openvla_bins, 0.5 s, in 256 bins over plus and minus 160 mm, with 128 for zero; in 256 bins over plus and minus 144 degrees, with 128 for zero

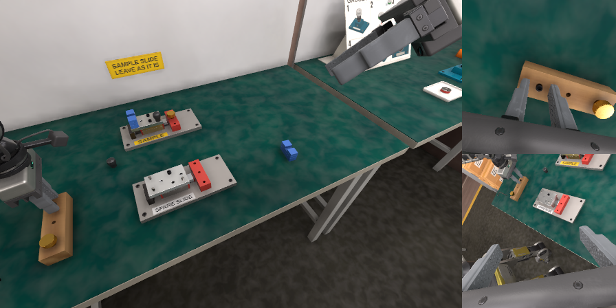R 145 -114 290, -74 47 48, 31 -39 87, 110. L -394 103 478, -1 69 73, 52 62 -58, 28. Base. Camera 1285, 0 -69 -73

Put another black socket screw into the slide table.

128 128 128 128 128 128 255 128 130 130 128 128 128 0 128 128 128
